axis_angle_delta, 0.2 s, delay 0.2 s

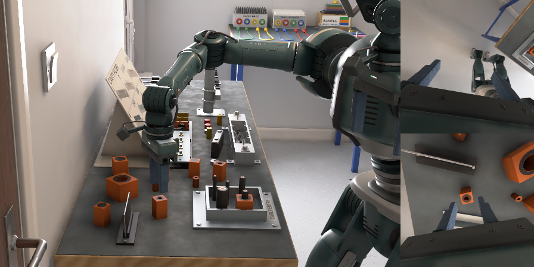R 532 -156 89, -1 0 -100, 8 -100 0, 46. L 283 305 346, 0 0 -100, 0 -100 0, 110. Base. Camera 931 1109 696, -35 -87 -34, -93 36 3

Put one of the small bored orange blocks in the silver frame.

right position: -0.1 0.2 -1.9; rotation: -0.02 -0.09 1.00 0.9; gripper: 4.0
left position: 0.0 0.0 0.0
